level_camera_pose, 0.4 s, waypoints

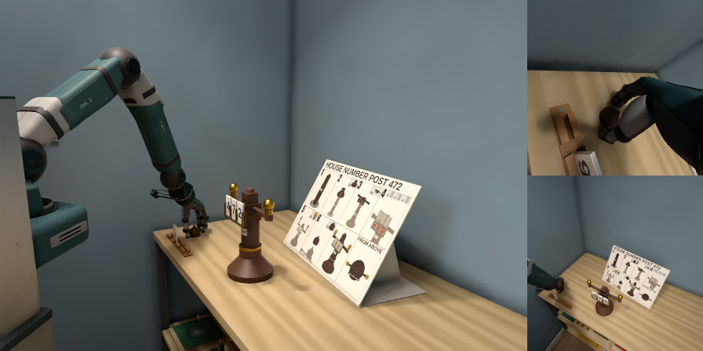R -236 443 1276, 0 100 -1, 47 1 89, 56, tips 15 11 124, 24 82 125, 6 83 126. Base. Camera 1278, 0 19 98, 100 0 0
R441611569500600499547501589056t500500500i500500500m500500500 B500500500

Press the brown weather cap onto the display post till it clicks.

R441611569500600499547500588045t500505500i500495500m500495500
